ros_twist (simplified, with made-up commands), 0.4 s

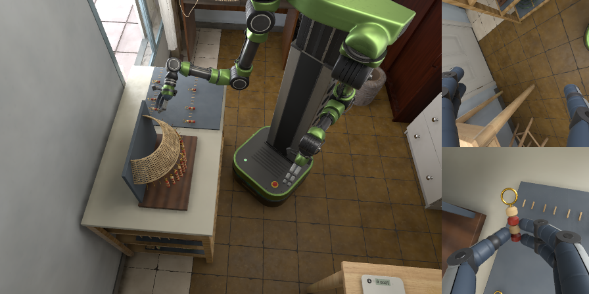R 514 -475 90, 57 -10 -81, -44 -87 -21, 10, tips 0 -14 145, 12 13 146, -12 13 146. L 300 252 22, 52 7 -85, -84 -11 -53, 126, tips 0 75 145, 12 -74 147, -12 -74 146. Base. Camera 978 427 1340, -36 -35 -86, -70 71 0

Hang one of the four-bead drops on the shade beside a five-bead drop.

right_twist: {linear: {x: -0.003, y: 0.138, z: 0.043}, angular: {x: -0.21, y: -0.60, z: 0.31}}
right_gripper: {position: 0.000}
right_thumb: {thumb_x: 0.000, thumb_y: 0.000, thumb_z: 0.000}
right_index: {index_x: 0.000, index_y: 0.000, index_z: 0.000}
right_middle: {middle_x: 0.000, middle_y: 0.000, middle_z: 0.000}
left_twist: {linear: {x: 0.000, y: 0.000, z: 0.000}, angular: {x: 0.00, y: 0.00, z: 0.00}}
left_gripper: {position: 0.126}
left_thumb: {thumb_x: 0.000, thumb_y: 0.000, thumb_z: 0.000}
left_index: {index_x: 0.000, index_y: 0.000, index_z: 0.000}
left_middle: {middle_x: 0.000, middle_y: 0.000, middle_z: 0.000}
cmd_vel: {linear: {x: 0.000, y: 0.000}, angular: {z: 0.000}}
